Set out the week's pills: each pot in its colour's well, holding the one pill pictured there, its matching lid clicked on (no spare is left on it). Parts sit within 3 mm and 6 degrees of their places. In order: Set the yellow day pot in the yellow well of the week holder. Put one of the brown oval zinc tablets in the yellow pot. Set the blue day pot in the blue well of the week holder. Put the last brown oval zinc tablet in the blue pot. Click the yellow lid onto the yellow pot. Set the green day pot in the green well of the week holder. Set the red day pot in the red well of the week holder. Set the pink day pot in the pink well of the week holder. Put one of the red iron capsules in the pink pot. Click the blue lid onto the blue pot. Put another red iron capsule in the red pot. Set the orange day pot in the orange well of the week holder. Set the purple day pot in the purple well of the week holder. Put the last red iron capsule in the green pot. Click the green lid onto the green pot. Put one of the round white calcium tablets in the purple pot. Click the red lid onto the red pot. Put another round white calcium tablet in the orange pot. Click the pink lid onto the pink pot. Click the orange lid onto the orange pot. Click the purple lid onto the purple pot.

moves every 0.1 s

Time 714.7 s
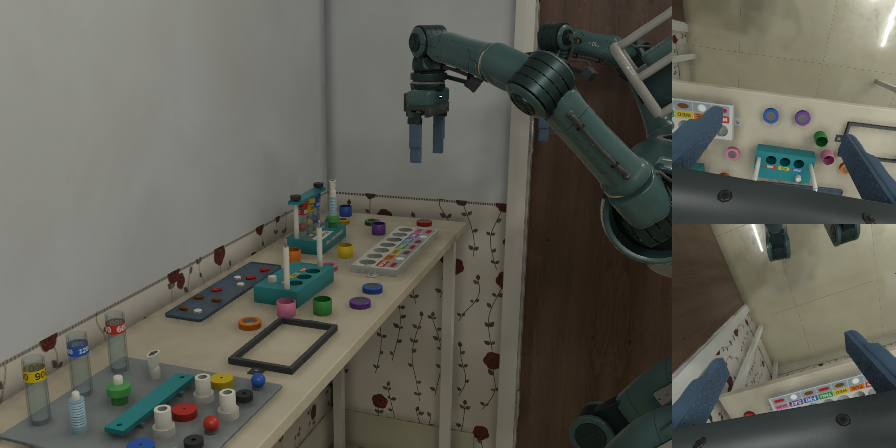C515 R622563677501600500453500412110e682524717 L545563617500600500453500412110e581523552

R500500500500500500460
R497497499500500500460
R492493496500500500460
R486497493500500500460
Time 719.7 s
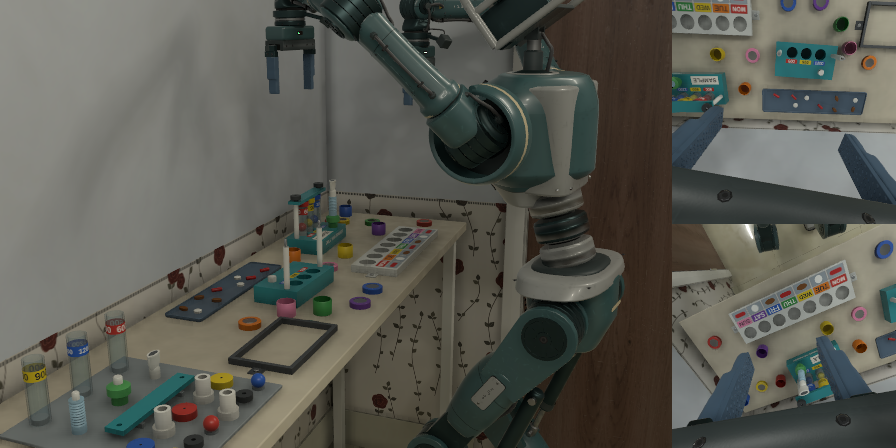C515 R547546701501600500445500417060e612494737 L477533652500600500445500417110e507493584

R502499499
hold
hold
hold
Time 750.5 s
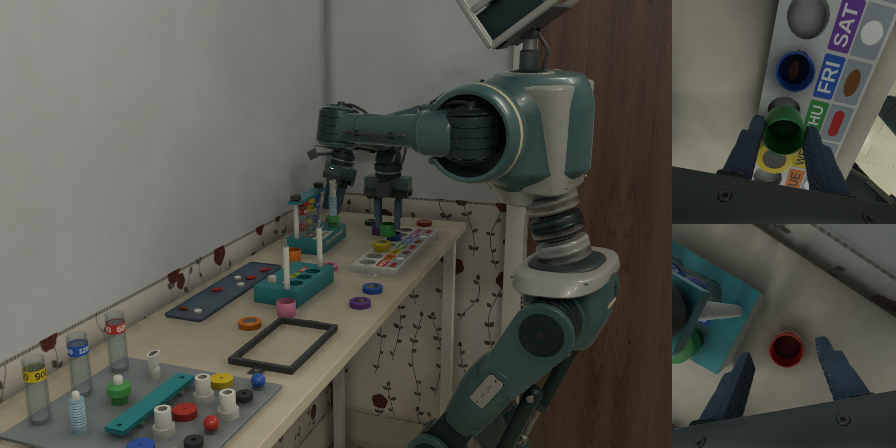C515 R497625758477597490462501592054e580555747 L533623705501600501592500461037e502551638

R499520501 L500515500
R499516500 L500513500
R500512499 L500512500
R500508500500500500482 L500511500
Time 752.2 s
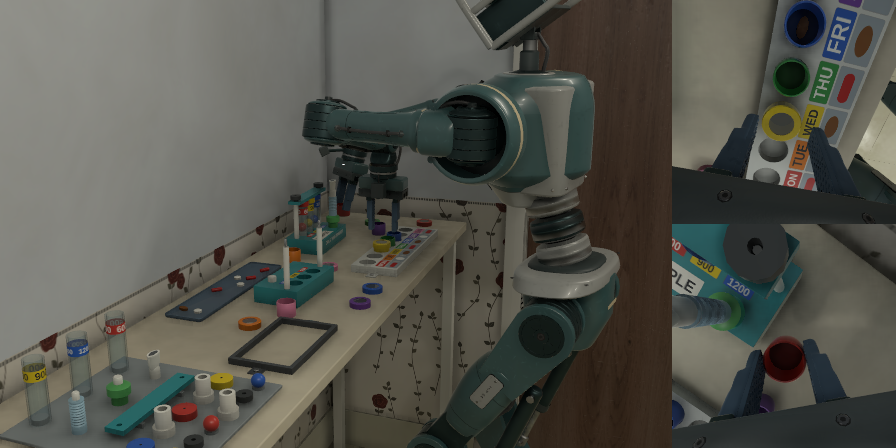C515 R507620747478597488454501589037e590551753 L528620692501600503592500461048e495547629

R526487440500483500500 L479490443505500498500
R519493435499481499500 L479496442506500497500
R514497433499480499500 L479500442507500496500
R511500432499479500500 L480502442508500496500
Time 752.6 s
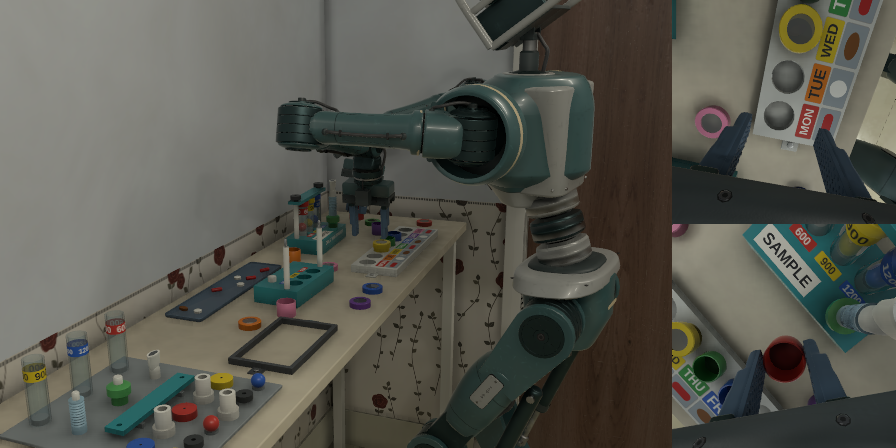C515 R514617720482597482432501573037e593547754 L519618668505599513592500461060e484545601

R510501431499479500500 L480504442508500496500e497503417
R510502432500480500500 L480505442508500497500
R509504433500480500500 L479504443508500497500
R508506434500481500500 L479505442508500497500
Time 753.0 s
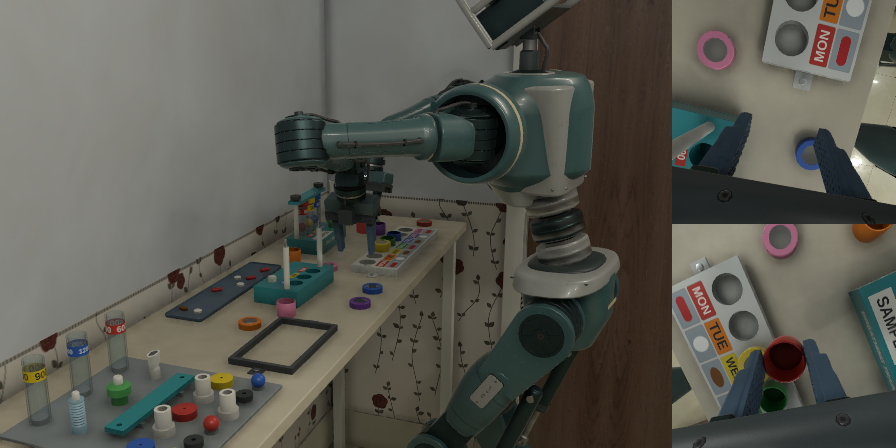C515 R518618692488597478414501550037e583547749 L511619645510596526592501461060e486547565

R505508438499485500500 L478504442508500496500
R503510444499489500500e468503475 L478503442507500496500
R502510459500494500500e476502480 L476502444507500497500
R500506474500498500500 L473502445508500497500
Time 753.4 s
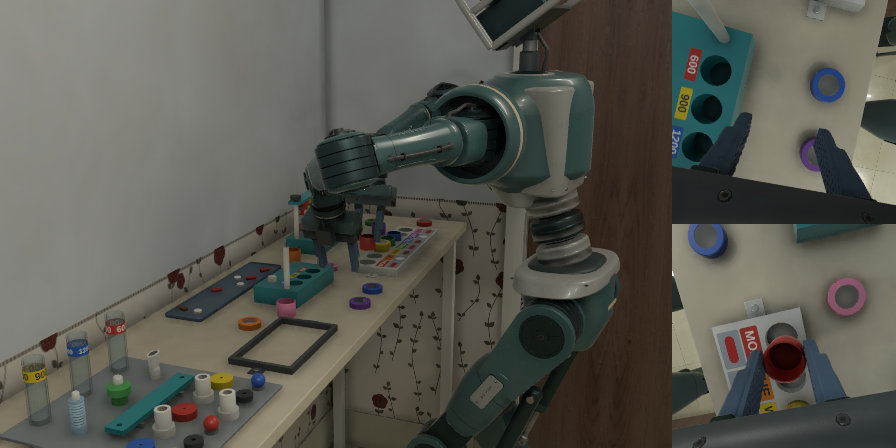C515 R519622672491597477408501538037e571549740 L501620621514592536592501461060e505550533

R500503488 L467503448508500497500
L462503453507500497500
L457504464505500498500
L456505474503501499500
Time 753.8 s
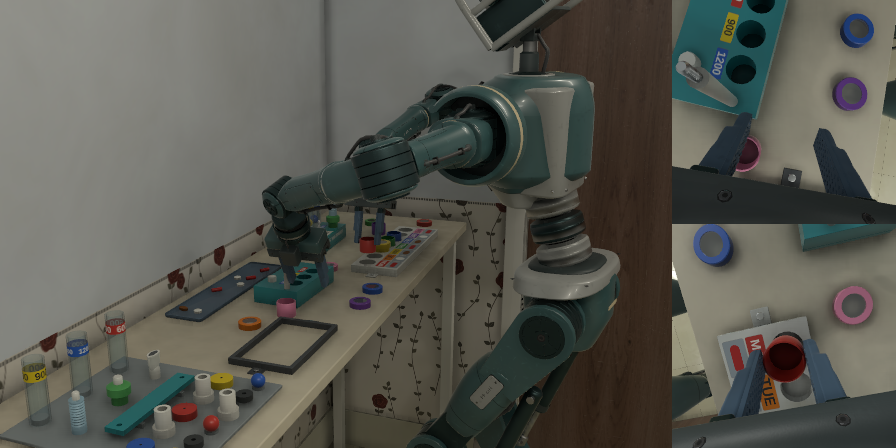C515 R518622670491597476408501538037e569550738 L484622604517588545593501462060e518550522

L464504486
L477503494
L489501498
hold
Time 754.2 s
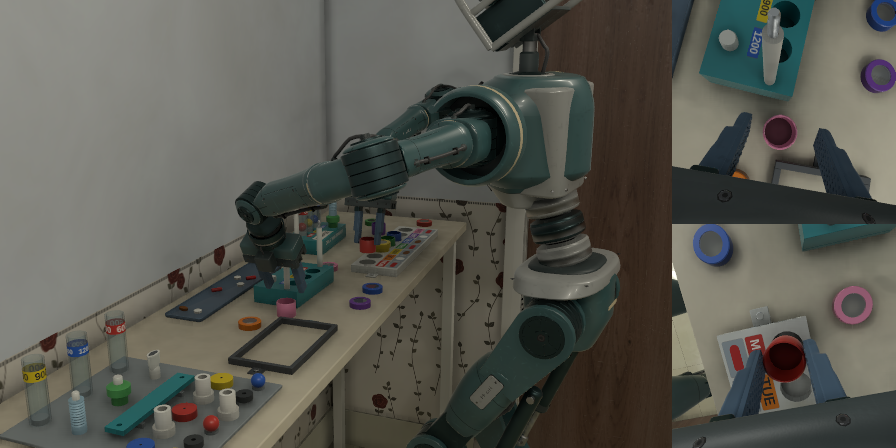C515 R518622670491597476408501538037e569550738 L476623601518588545592501461060e515550525

hold
hold
hold
R500507500 L501509501500500500492
R499514500 L501517501
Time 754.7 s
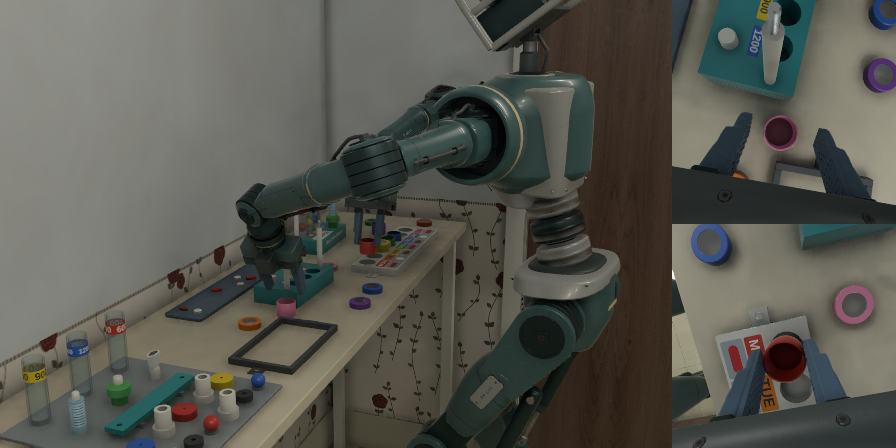C515 R518624670491597476408501538037e569550738 L476625601518588545592501461055e514550525

R499516500 L500520501
R499512500 L500516500
R500511500 L500512500
R500511500 L500508500500500500482e496498502
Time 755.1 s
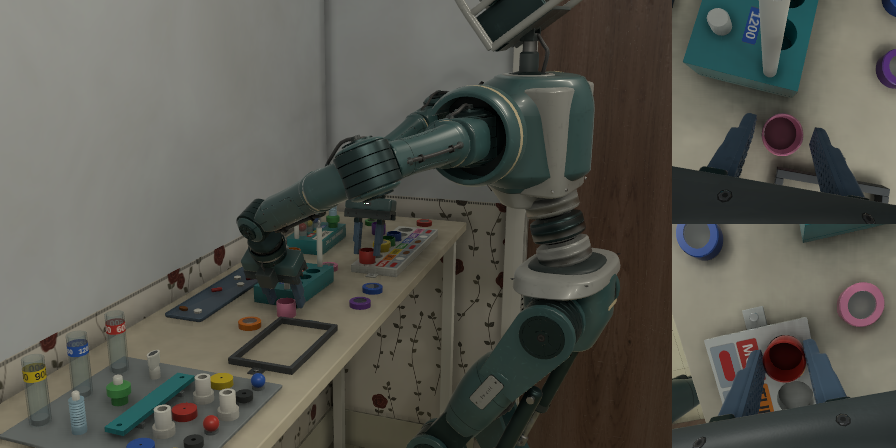C515 R518629670491597476408501538037e569554738 L476631601518588545592501461048e512551526

R500509500 Le497497502
R500506500500500500511
L500501500
hold
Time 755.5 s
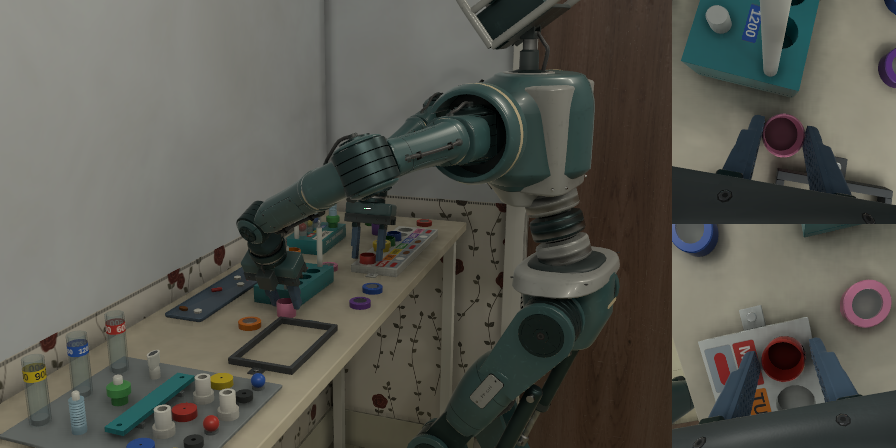C515 R518632670491597476408501538048e568555737 L476632601518588545592501461037e511550527

hold
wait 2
R500492500 L500492500
R502482499 L498482501
R508469499502500499500 L488470507
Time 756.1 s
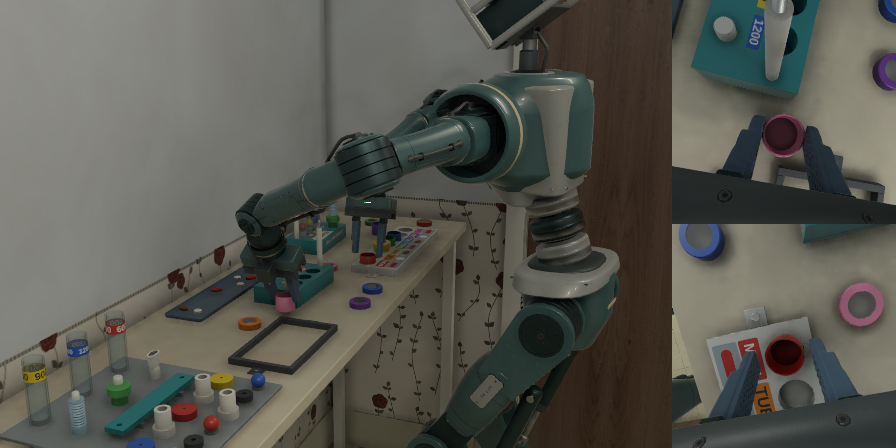C515 R519627670491597476408501538048e569553738 L475627602518588545592501461037e512550526

R518462498505500498500 L477462515
R533464496510500496500 L468459526
R546473494513500494516e498481496 L467462534e471491527
R552487494514500494500e493476489 L479468543
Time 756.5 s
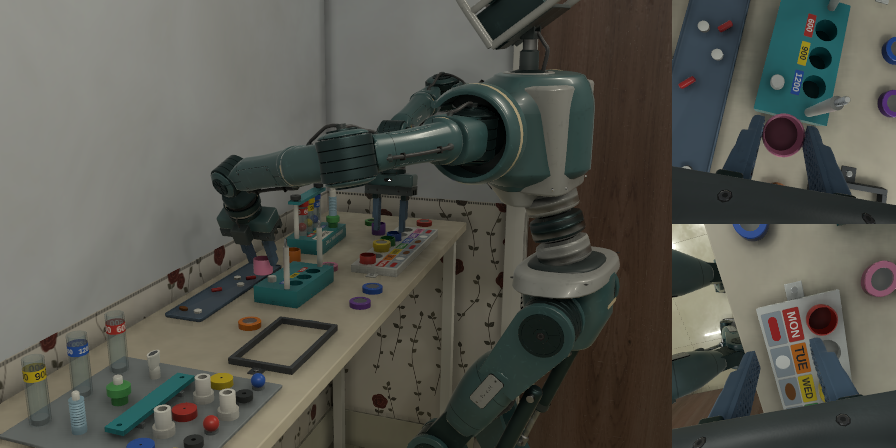C515 R533613668497600491408500539053e569542738 L463611613518588545592501461037e504548533

R549499494512500495500e491479487 L494474548
R536505495508500496500 L513482548
R521507497 L524488544
R509505499 L524494532
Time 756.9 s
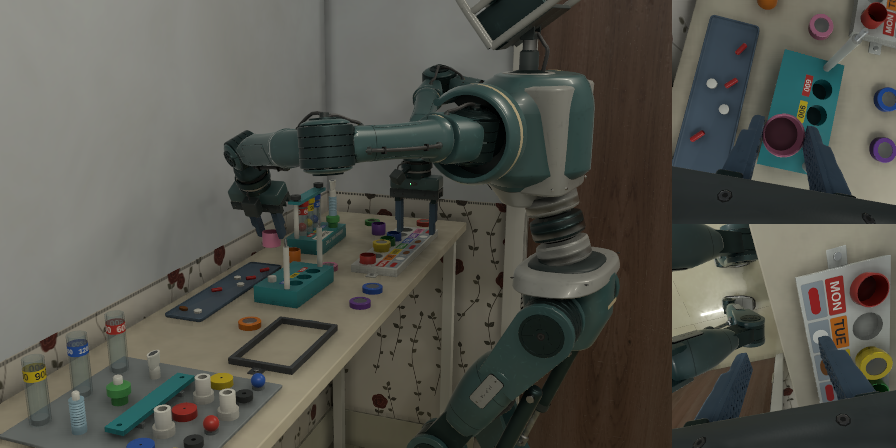C515 R546615666501600500408500539064e566537734 L469604632518588544592501461037e497545543

L517498520
R500500499 L508500508
hold
L500500500
L500500500
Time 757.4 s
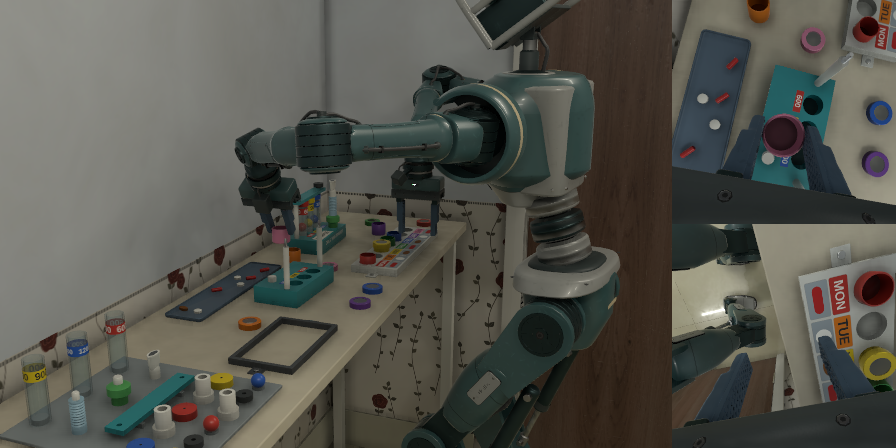C515 R547615666501600500408501539064e566538734 L472604636518588545592501461037e496545544

B500500499
B500503491
B500509476
B500516458
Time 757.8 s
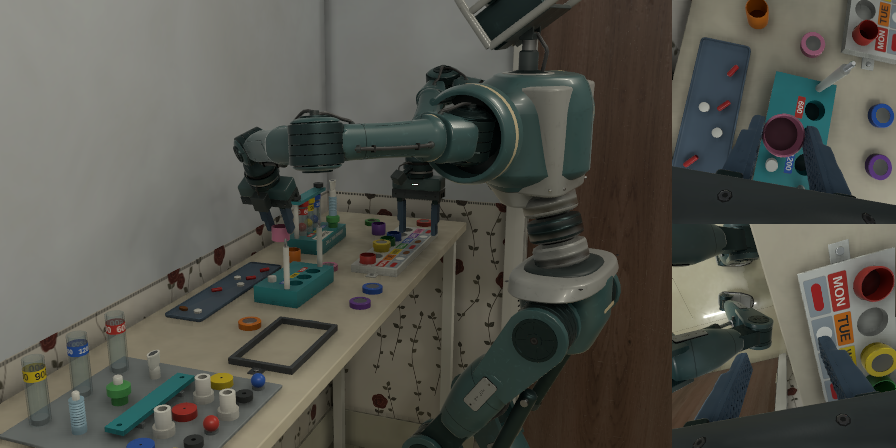C515 R547615667501600500410501543064e568538734 L471604640520588544590501457037e492545546

B500521444
B501524435
B501526430
B501526431
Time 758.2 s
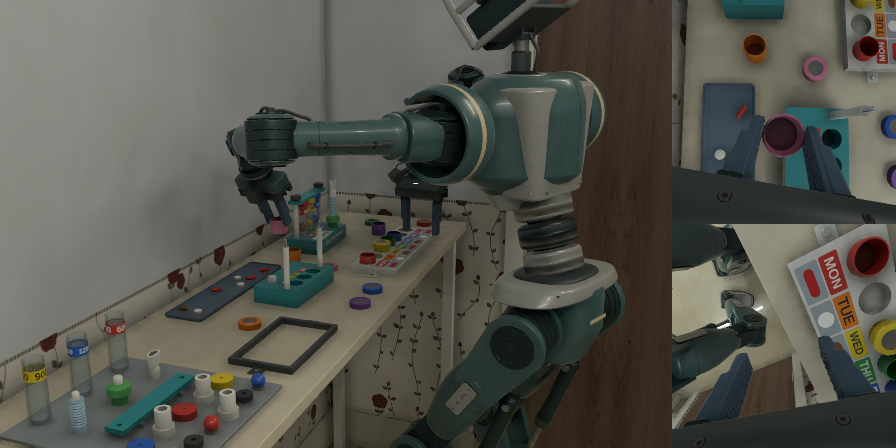C515 R549615668501600500419501559064e582538731 L470604656528588539581501441037e474545560

B501523438
B501519449
B501513465
B500506482
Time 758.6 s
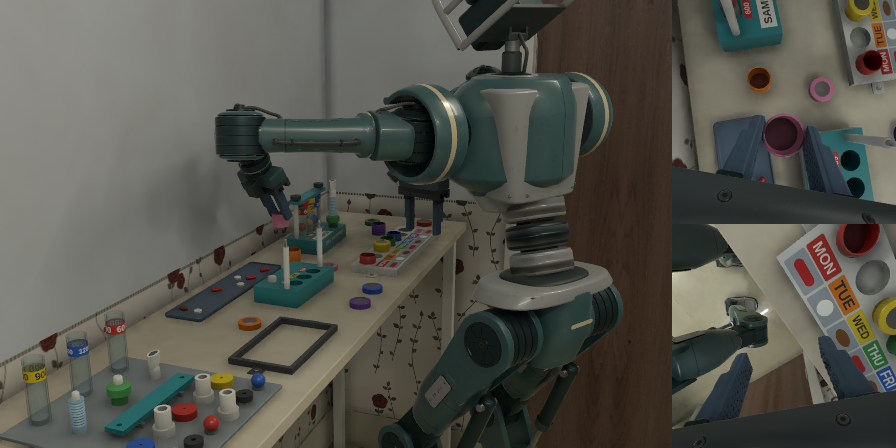C515 R551615669501600500428501569064e593538726 L470604668533588535572501431037e460545574

hold
hold
hold
hold
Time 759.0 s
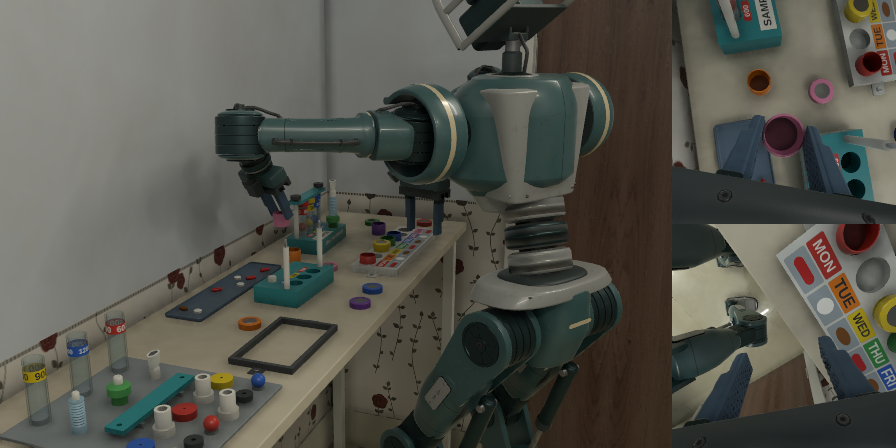C515 R551615669501600500428501569064e594538726 L470604668533588535572501430037e459545575

hold
L506497506
L514493513
L527490525500499500500
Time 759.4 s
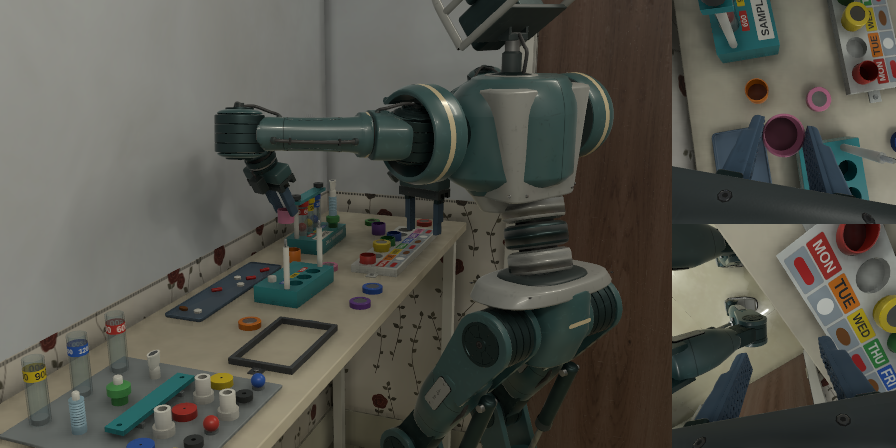C515 R551615669501600500428501569064e594538726 L474602671533588535572501431037e459544577

L537489535500497500500
L543490541500495500500
L545491543501493500500e500487546
L546494544501492500500e503485549
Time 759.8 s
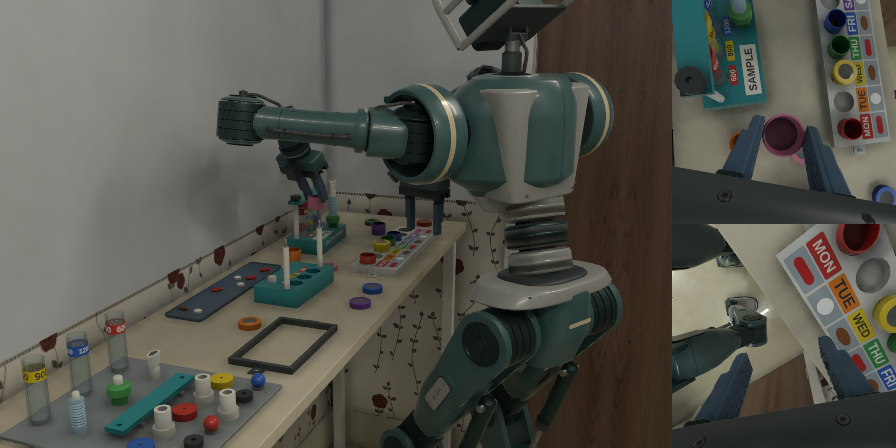C515 R551615669501600500428501569064e594538726 L492598688530587538577501436037e458540593

L546497544500492500500e507487553
L546502544500492500500e511491555
L546505544501492500500e516492556
L546508544501492499500e521495557
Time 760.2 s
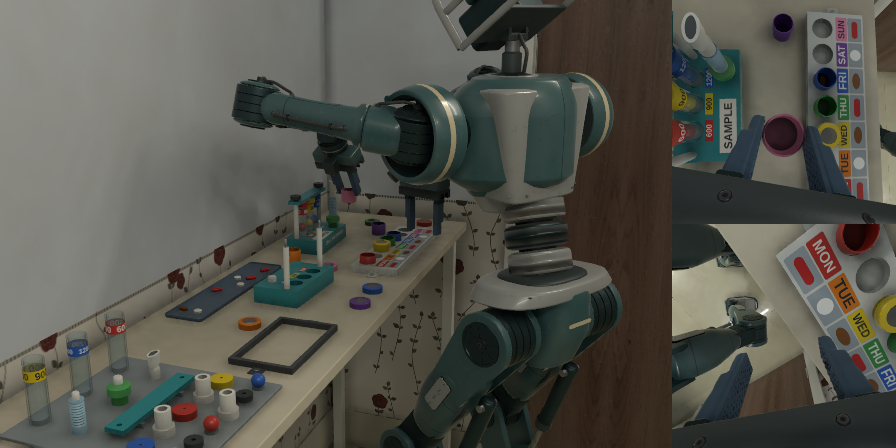C515 R551615669501600500428501569064e594538726 L512599706526587541584500445037e463536616

L545512543500492499500e525497555
L544517542500492500500
L543520542500492500500
L542523541501493500500
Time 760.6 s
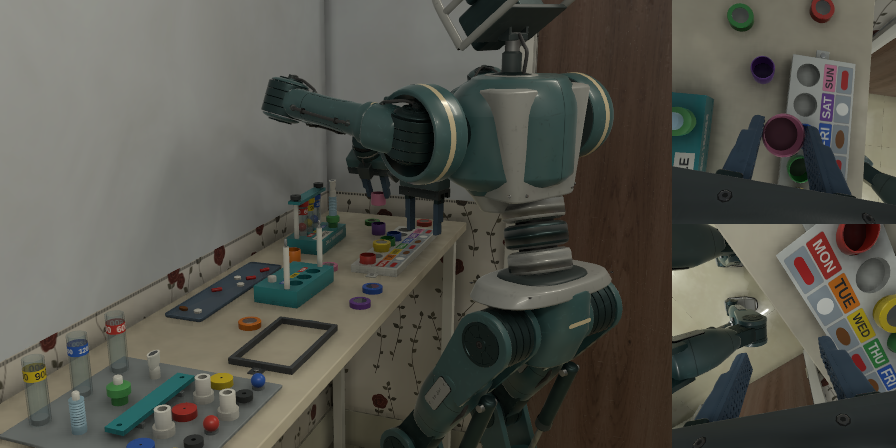C515 R551615669501600500428501569064e594538726 L531606724523588543589499455037e475536639

L540527540501493500500
L536529536500494500500
L532529531500496500500
L522524522
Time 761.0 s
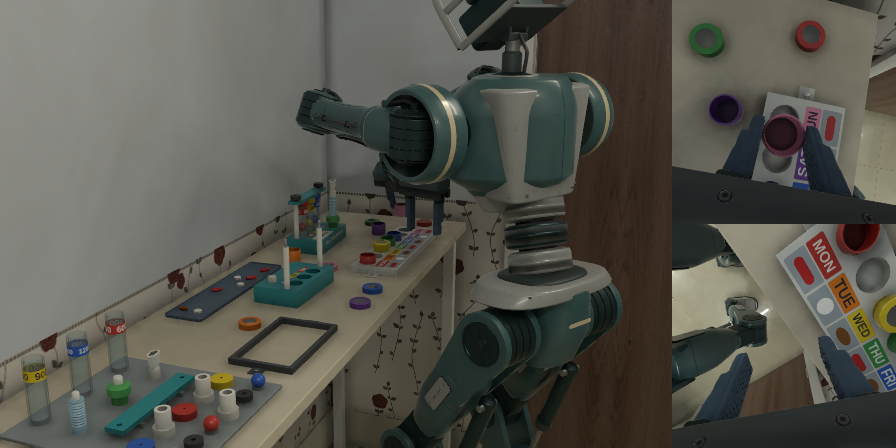C515 R551615669501600500428501569064e594538726 L547618738520588544592499460037e491544655

L512517512
L503509505
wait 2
L499500500
L499501500
